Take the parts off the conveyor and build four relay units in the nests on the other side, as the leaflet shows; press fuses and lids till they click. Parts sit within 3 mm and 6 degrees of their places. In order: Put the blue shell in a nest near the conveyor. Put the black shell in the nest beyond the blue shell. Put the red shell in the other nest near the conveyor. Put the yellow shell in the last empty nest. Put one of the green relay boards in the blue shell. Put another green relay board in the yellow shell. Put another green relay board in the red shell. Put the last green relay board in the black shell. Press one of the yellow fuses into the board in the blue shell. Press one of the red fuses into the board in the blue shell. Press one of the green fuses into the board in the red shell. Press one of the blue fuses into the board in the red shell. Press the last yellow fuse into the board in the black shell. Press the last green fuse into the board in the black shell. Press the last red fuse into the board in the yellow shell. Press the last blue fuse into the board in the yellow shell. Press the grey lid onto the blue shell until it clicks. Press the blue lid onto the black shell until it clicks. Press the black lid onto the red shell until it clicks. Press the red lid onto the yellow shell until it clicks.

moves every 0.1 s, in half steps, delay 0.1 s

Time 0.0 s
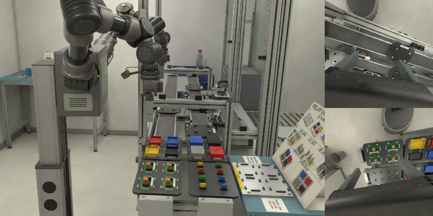C515 R489587537500600500494500600110e442501498 L498587737500600500494500600110e445500767

hold
B497500500
B489500500
B478500500
B468500501
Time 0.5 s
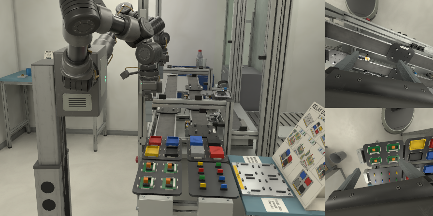C515 R487588537500600500494500600110e440501498 L496588737499600500494500600110e443500767

B458500501
B449500501
B442500501
B436500501
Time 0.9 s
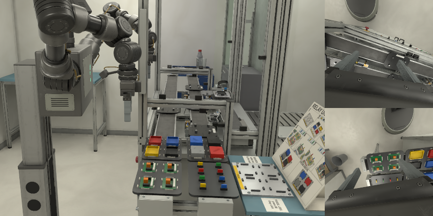C515 R467587536500600500494500600110e423501497 L476587736500600500494500600110e426500766

B433500501
B433500501
B432500501
B435500501
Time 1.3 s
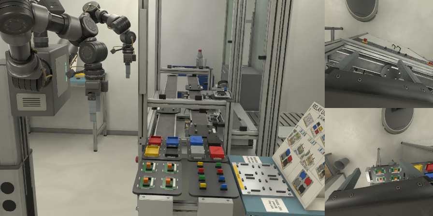C515 R439587534500600500494500600110e395501496 L447587734500600500493500600110e398500764

B438500501
B445500501
B453500501
B461500501
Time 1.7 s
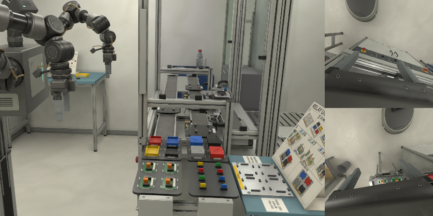C515 R411587533500600500493500600110e364501494 L418587733500600500493500600110e366500762

B471500500
B482500500
hold
hold
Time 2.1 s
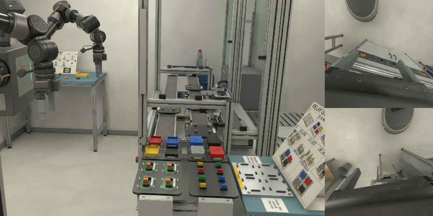C515 R402587532500600500493500600110e356501493 L409587732500600500493500600110e357500762

hold
R504496501 L504498501 B500500500
R497482500e500484500 L497482500e500484500
R493466499e500468500 L493464499e500466500
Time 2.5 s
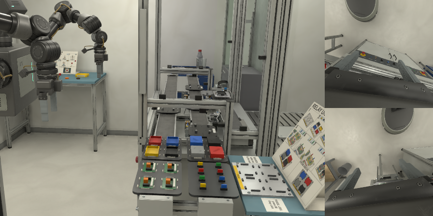C515 R404587532500600500493500600110e356501493 L411587733500600500493500600110e357500762

R496452499e497456500 L496452499e498454499
R500450500e496454502 L500450500e497454497
R504454501e496456502 L503454500e498456499
R503458500e500458500 L503460500e500460500
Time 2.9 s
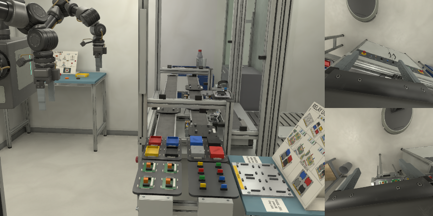C515 R403576532500600500493500600110e355493494 L410576732500600500493500600110e357491761

R500460500e500460500 L500460500e500460500
R497462500e501462498 L499462502e500462500
R497472500e505466497 L497470500e505466504
R500488500e505480497 Le505480504
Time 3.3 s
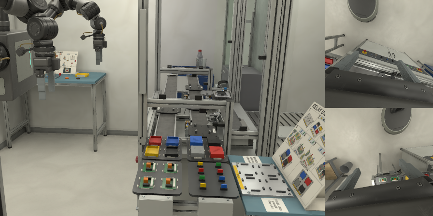C515 R403568532500600500493500600110e355484494 L410568733500600500493500600110e357483761

hold
hold
R500498500
hold
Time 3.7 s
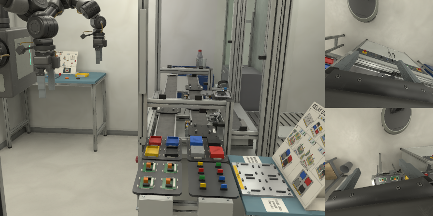C515 R403568532500600500493500600110e356482493 L411568732500600500493500600110e357480762

hold
L497494495
L496488486
L492478475
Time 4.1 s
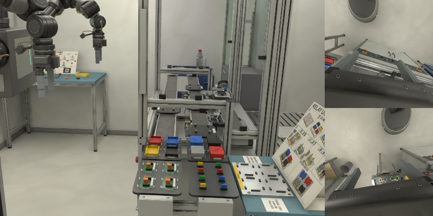C515 R403567532500600500493500600110e356481493 L410567732500600500493500600110e357480762

L488466464
L481454451
L477444440
L474442437e487468471
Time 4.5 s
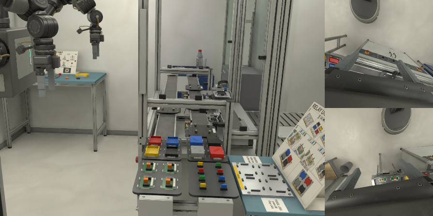C515 R403567532500600500493500600110e356481493 L407559723500600500493500600110e355475758

L476444438e495480481
L481452448e498484483
L486464460
L492476475
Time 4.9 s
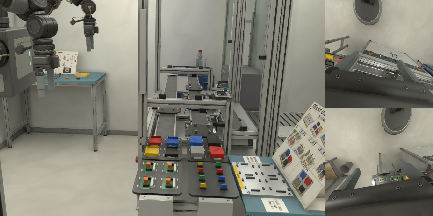C515 R403567532500600500493500600110e356481493 L403548711500600500493500600110e354470753

L494486485
hold
L498498499
hold
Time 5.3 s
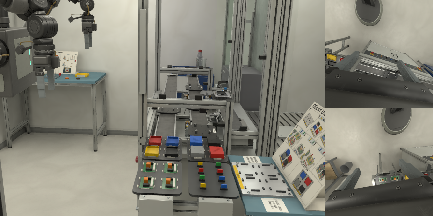C515 R403567532500600500493500600110e356481493 L402545708500600500493500600110e353467750

hold
hold
hold
R500500497501498498500
R502500494503496497500
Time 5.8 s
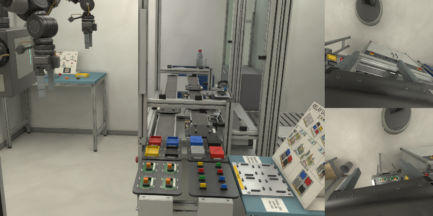C515 R403567532500600500493500600110e356481493 L402545708500600500493500600110e353467750

R502500491504494495500
R503500490504490493500e477510486
R505500488505488491500e473512485
R503500487506486489500e471518481
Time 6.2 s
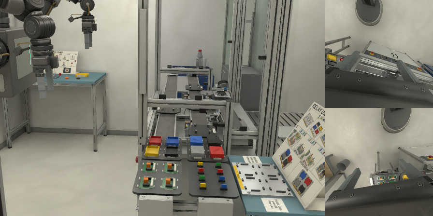C515 R404568530505600504486497599110e352484490 L402545708500600500493500600110e353467750

R504502485506484489500e471526476
R507504485506482487500e469530474
R510506485507478485500e468536473
R510508488507476482500e466540472
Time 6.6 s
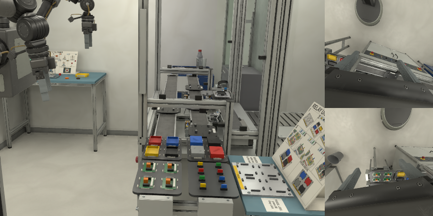C515 R405568527512599509474494596110e347489486 L402545708500600500493500600110e353467750

R512510489508474481500e466548472
R514510493507470480500e470554470
R518512497505466478500e477558471
R522514502505464475500e480562473
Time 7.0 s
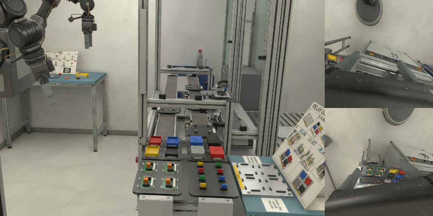C515 R408570525523595519454494588110e340499479 L402545708500600500493500600110e353467750

R526516506503462471500
R528516513501458470500
R532516521499456470500e507574480
R538514529497454466500e516574484
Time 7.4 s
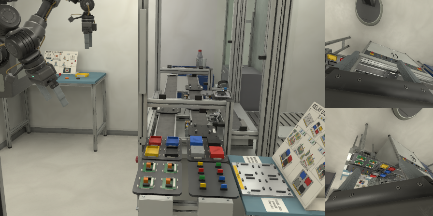C515 R413574527535589530429505570110e337514474 L402545708500600500493500600110e353467750

R542512537495450465500e526576488
R546508548492446462500e536572491
R548506555489446460500e548566496
R547502562485444459500
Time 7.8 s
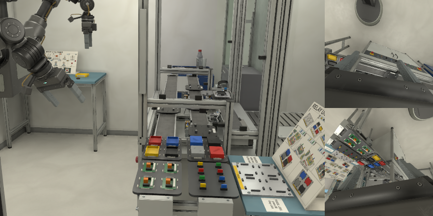C515 R424576537545578543412532534110e345534471 L402545708500600500493500600110e353468750

R545500571482442459500
R543502577479440459500e574540514 Le499500502
R539500584475436458500e578526518
R533498585470436457500e585510523
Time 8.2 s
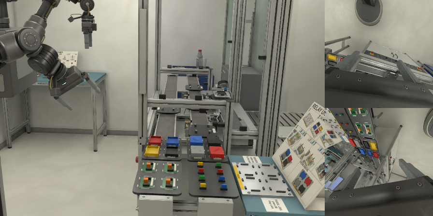C515 R432577551546572552418557494110e356542473 L402545708500600500493500600110e353467750

R527500587468434458500e589502530
R523500584465434458500e584488533
R519500581460434457500e585472539
R514498571458436457500e579460542
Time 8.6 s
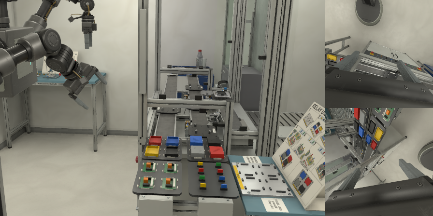C515 R438577570542571556454570445110e375542479 L402545708500600500493500600110e353467750

R511498561453434456500e572448544
R510502550452436458500e563438547
R509504536448438459500e556432549
R507504519443440463500e549422554
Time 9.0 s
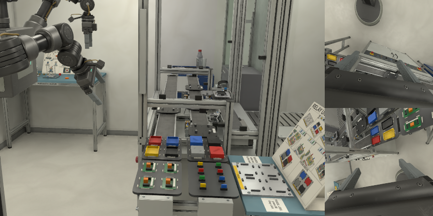C515 R440577582540577550509551414110e391531489 L402545708500600500493500600110e353467750

R507506504440440466500e536416551
R508506484439446470500e523416548
R510504466436448473500e514414548
R510498451434452476500e506414546
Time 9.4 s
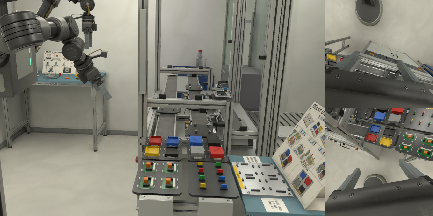C515 R442578581543585531554503416110e399514500 L402545708500600500493500600110e353467750

R510492438436458480500e495418543
R510486428436464486500e490422541
R511478421438468490500e484426541
R509472417441472493500e479430537
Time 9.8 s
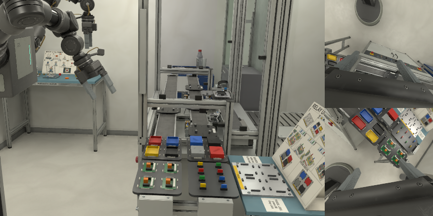C515 R445576567549587504574461445110e398497509 L402545708500600500493500600110e353467750

R505466416444476495500e476436535
R501462420447480498500e475442534
R500460425452486499500e474448531
R498460431457490501500e475454526
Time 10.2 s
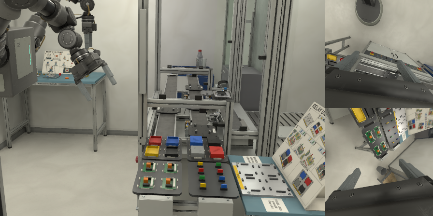C515 R446569550553582478579443479110e393484515 L402545708500600500493500600110e353467750

R496462439465492502500e476462522
R497464448469492503500e479468519
R495470456475494502500e483474517
R495476465480498502500e487480515
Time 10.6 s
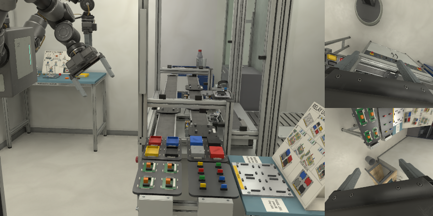C515 R445561537555575462581441499110e387475519 L402545708500600500493500600110e353467750

R496482476486498501500e490486512
R499488486492500501500
R499494494496500499500
hold
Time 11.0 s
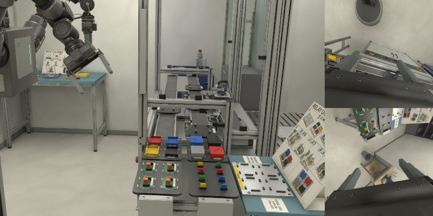C515 R445558533555571456581441506110e385472522 L402545708500600500493500600110e353467750

hold
B500500499
B500500494
B500500485
R498500499 B500500474
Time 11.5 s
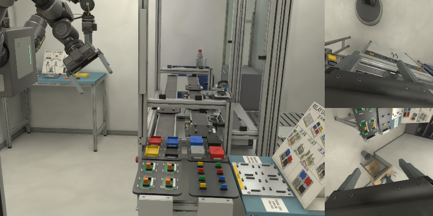C515 R444558532555571455581441505110e385472521 L402545708500600500494500600110e353467750

R498500496 L501498496 B500500464
B500500456
B500500448
R498500496 L500500497 B500500440
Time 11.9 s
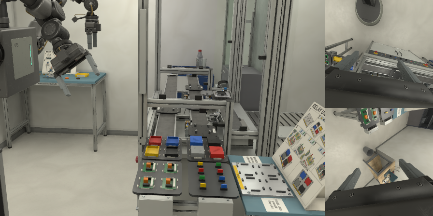C515 R432558517549571449581441496110e369472512 L411545696500600500505500600110e370467743

B500500434
B500500429
R497500500 B500500423
B500500420
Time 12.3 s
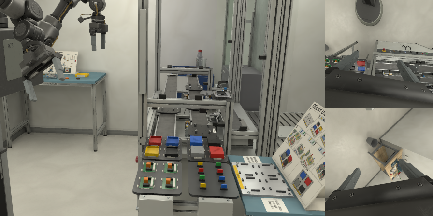C515 R410558498539571441579441482110e350472505 L421545678500600500523500597110e387467733

B500500418
B500500419
B500500418
B500500420
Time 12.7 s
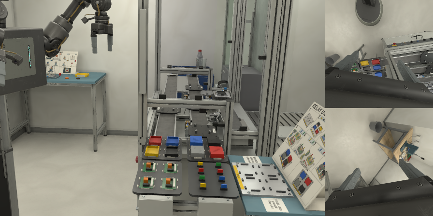C515 R376558478524571434572441463110e319472500 L430545651500600500545500589110e410467712

B500500423
B500500427
L500500500 B500500431
B500500438
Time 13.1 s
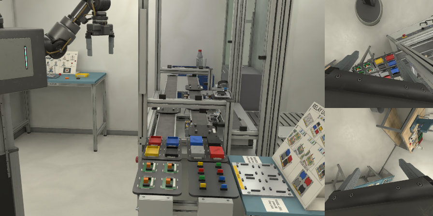C515 R340558468508571430562441448110e289472502 L432545623500600500565500576110e426467688

B500500445
L500500503 B500500452
B500500460
R503500503 L502500504 B500500471
